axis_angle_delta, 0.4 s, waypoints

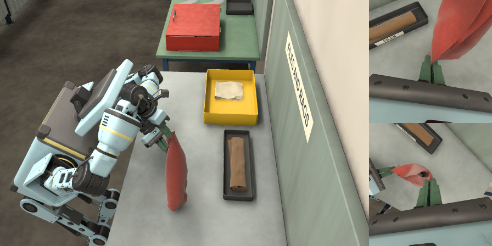R 535 -191 391, 48 7 -87, 70 -63 34, 2. L 511 -67 175, 65 -30 -69, -58 -79 -20, 3. Base. Camera 704 -1144 1276, -9 75 -65, 100 9 -3

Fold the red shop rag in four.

right position: 0.1 0.8 -0.8; rotation: -0.59 -0.17 0.79 9.1; gripper: 0.5
left position: 0.3 5.0 3.6; rotation: 0.81 0.09 -0.58 12.9; gripper: 0.0
base: 0.0 0.0 0.0
